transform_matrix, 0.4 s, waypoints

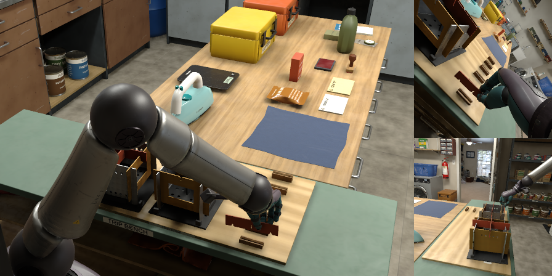R 482 -258 81, 15 -11 -98, 94 34 11, 0, tips 15 39 124, 20 52 126, 4 51 123, -13 47 122, -27 49 109. Base. Camera -379 -576 886, 75 40 -53, 49 -87 2
matrix: -0.322 0.935 0.149 0.482 0.935 0.338 -0.105 -0.258 -0.149 0.105 -0.983 0.081; gripper: 0.000; thumb: 0.015 0.039 0.124; index: 0.020 0.052 0.126; middle: 0.004 0.051 0.123; ring: -0.013 0.047 0.122; little: -0.027 0.049 0.109
base: 0.000 0.000 0.000

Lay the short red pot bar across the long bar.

matrix: -0.702 0.694 0.162 0.500 0.699 0.714 -0.030 -0.191 -0.137 0.092 -0.986 0.170; thumb: 0.017 0.055 0.118; index: 0.020 0.039 0.121; middle: 0.004 0.051 0.124; ring: -0.012 0.044 0.120
